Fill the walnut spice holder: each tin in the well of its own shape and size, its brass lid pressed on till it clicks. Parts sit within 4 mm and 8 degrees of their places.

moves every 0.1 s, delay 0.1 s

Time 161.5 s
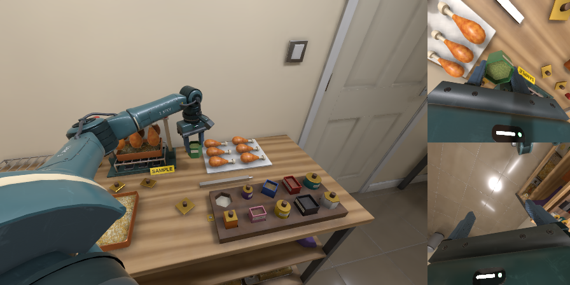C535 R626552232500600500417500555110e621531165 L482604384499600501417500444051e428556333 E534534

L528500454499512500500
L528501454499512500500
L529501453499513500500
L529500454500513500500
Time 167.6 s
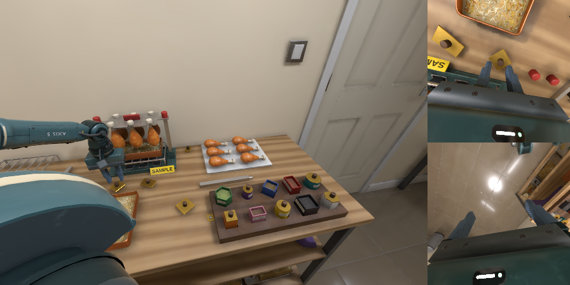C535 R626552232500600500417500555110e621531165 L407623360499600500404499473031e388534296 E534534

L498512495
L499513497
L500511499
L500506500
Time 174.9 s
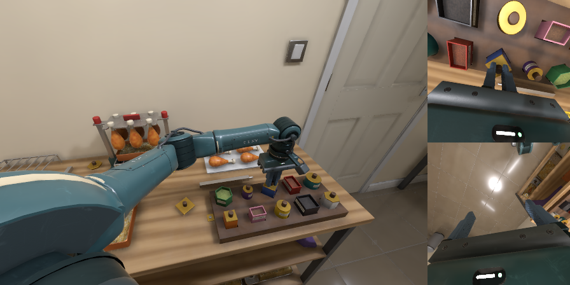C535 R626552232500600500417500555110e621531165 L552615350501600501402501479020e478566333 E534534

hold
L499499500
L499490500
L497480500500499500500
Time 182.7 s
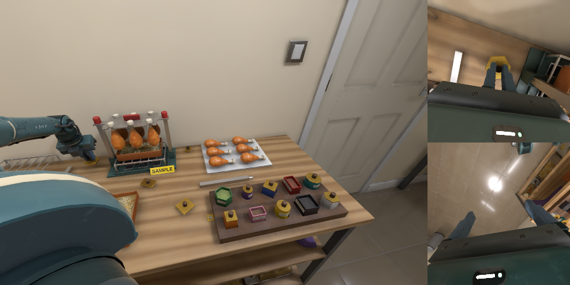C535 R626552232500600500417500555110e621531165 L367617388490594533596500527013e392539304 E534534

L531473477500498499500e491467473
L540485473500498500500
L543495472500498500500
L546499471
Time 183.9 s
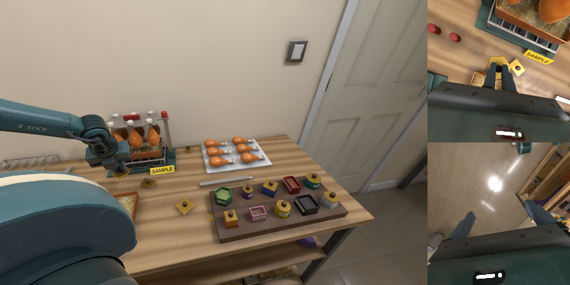C535 R626552232500600500417500555110e621531165 L421606356488594533594500534013e391512288 E534534

L552500483499498500500
L552500485500498500500
L553500487500498500500
L553500488500498500500
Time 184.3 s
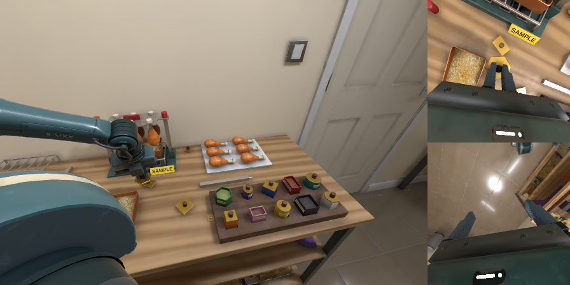C535 R626552232500600500417500555110e621531165 L443606349487594532593500537013e391520296 E534534

L554500489499498500500
L553500491500498500500
L554500493500498500500e539584535
L555499494500498500500e552572533
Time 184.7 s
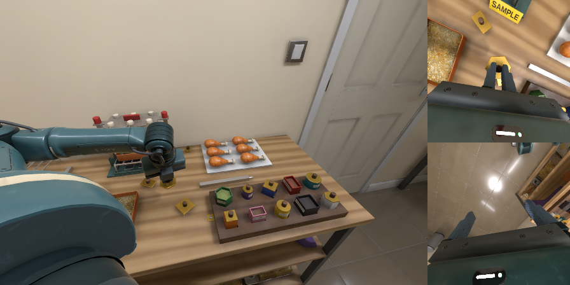C535 R626552232500600500417500555110e621531165 L465605345487594532592499540013e397549311 E534534

L556499494500498501500e560549533
L555499494500498501500e559524531
L556499495e558506530
L554499496500499499500e554497525
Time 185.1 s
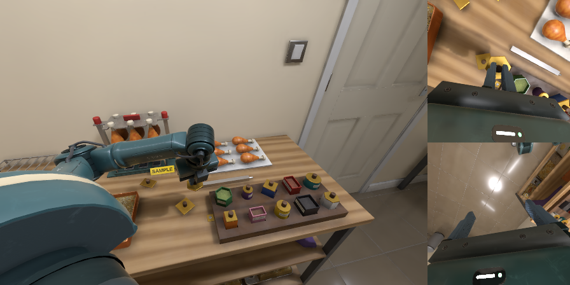C535 R626552232500600500417500555110e621531165 L491605343485594531590500543013e426570328 E534534

L550499496500498499500e550491521
L539499497e539490514
L528499498500499500500e528489510
L514500499e513493505
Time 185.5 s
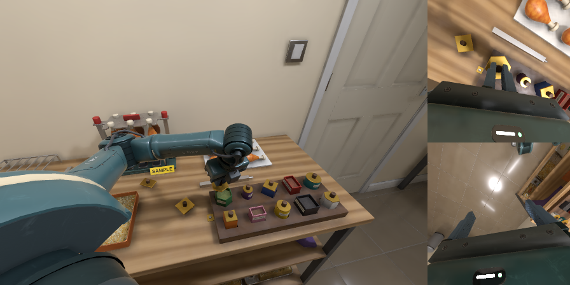C535 R625552232500600500417500555110e621531165 L507604342485594531589500545013e441568334 E534534

hold
hold
hold
hold
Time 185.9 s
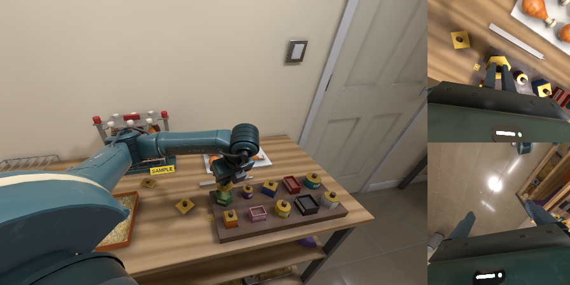C535 R626552232500600500417500555110e621531165 L509604342485594531589500545013e444566335 E534534

L500509499e498498500
L500517499e496495501
L500520500e497495501
L500518500499501499500e497494501
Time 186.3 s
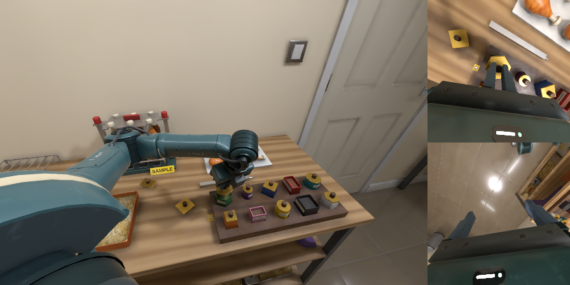C535 R626552232500600500417500555110e621531165 L509610342484594531589500545013e444564335 E534534

L499516500
L499515501500500500500
L499515502
L499517503
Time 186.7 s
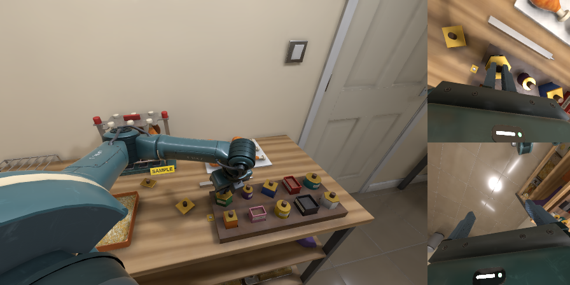C535 R626552232500600500417500555110e621531165 L509614342485594531590499545013e443564336 E534534

L499518503
hold
hold
L499509502
L500503501
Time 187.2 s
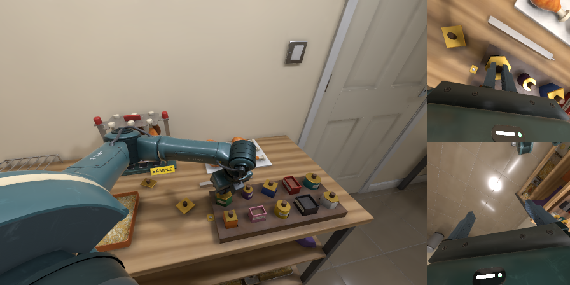C535 R626552232500600500417500555110e621531166 L509615342485594531590500545013e443565336 E534534

L500499500
L500496500
L500495499
hold
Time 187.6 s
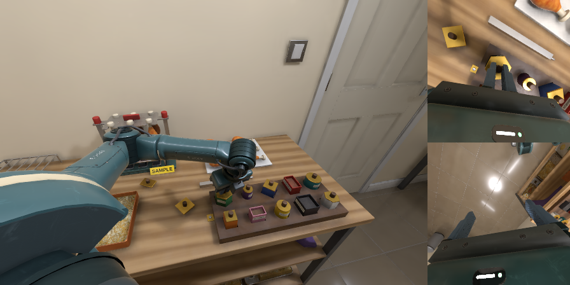C535 R626552232500600500417500555110e621531165 L509614341485594530590500545013e443564335 E534534

L501499500
hold
hold
hold
L500504500
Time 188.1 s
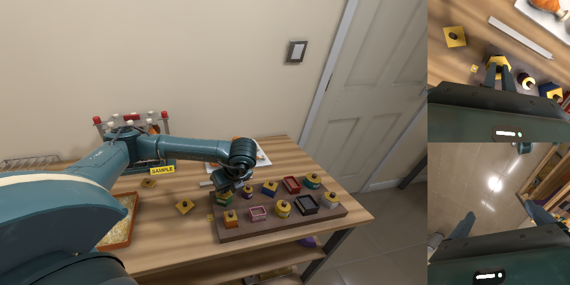C535 R626552232500600500417500555110e621531165 L509613342485594531589500545013e443564335 E534534

L500507500500500500515
hold
L500501500
hold
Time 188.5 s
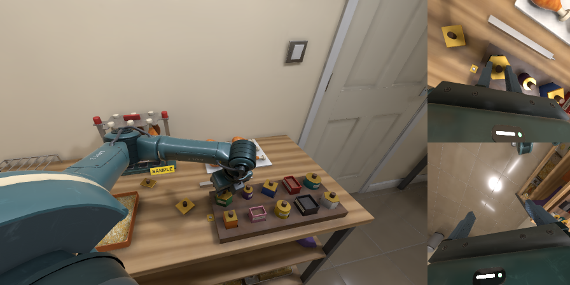C535 R626552232500600500417500555110e621531165 L509615342485594531590500545028e443565335 E534534

L500499500
L498490500
L495480502e494482504
L483476506499498499500e482475502
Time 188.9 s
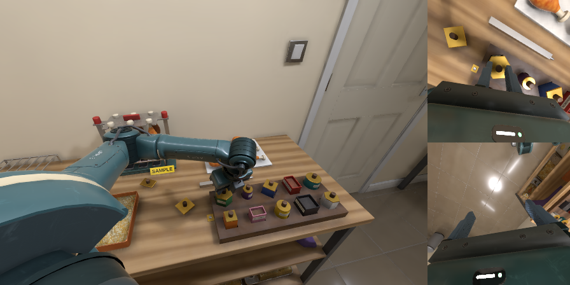C535 R626552232500600500417500555110e621531165 L508611342485594531590500545028e442561336 E534534

L471478509498496499500
L458488513497495498500
L450498516497494498500
L447504516497494498500
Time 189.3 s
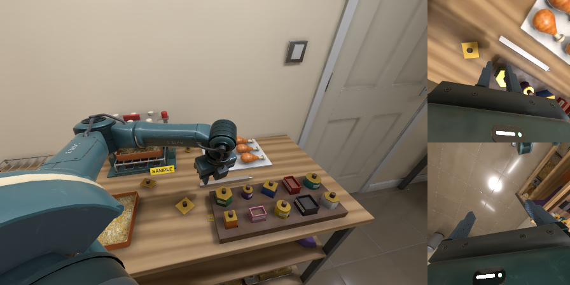C535 R626552232500600500417500555110e621531165 L492605347485595526586499551028e425555332 E534534

L446506516496494499500
L446506517496494498500
L446506517497493498500
L447505517498493498500
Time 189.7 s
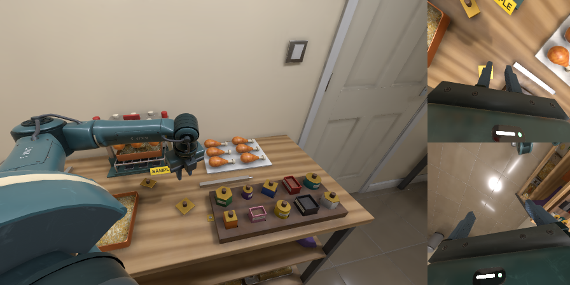C535 R626552232500600500417500555110e621531165 L470608354486597520581500558028e406550320 E534534

L447506517497494498500
L447506517497494498500
L447509516497494498503
L454516515498495498500
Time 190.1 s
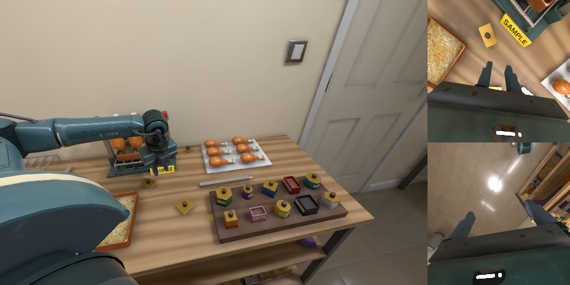C535 R626552232500600500417500555110e621531165 L450610360487598516577500564028e397545311 E534534

L461524513498496498500
L475527509499497499500
L488524505
L498514502
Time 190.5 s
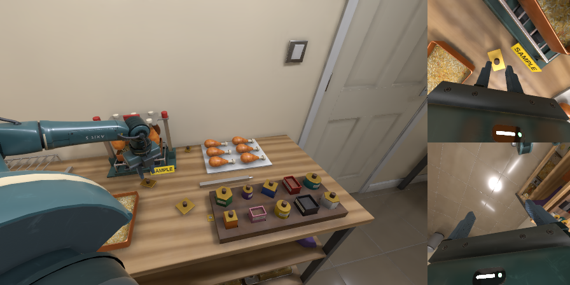C535 R626552232500600500417500555110e621531165 L436619364489599512573500568031e393542306 E534534

hold
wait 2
L500500500
L500501500
L499507499
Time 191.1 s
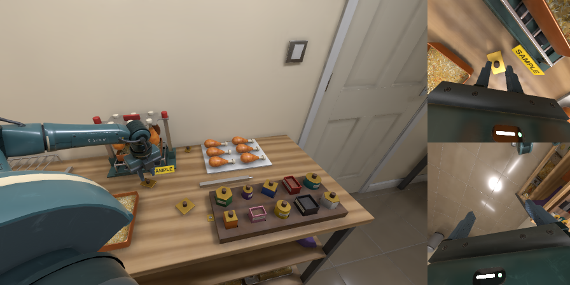C535 R626552232500600500417500555110e621531165 L436622365488599513573500568031e393543306 E534534

L498513497
L498515498
L499514499
L500508501
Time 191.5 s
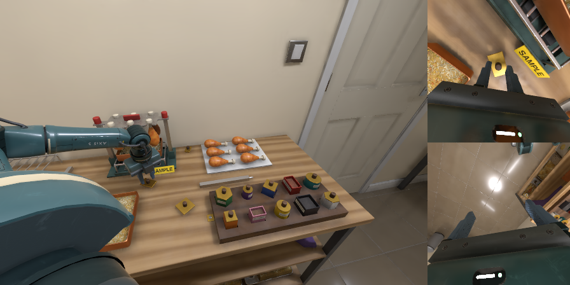C535 R626552232500600500417500555110e621531165 L435627364488599513573500568031e394544307 E534534

hold
hold
L500500500500500500469
hold
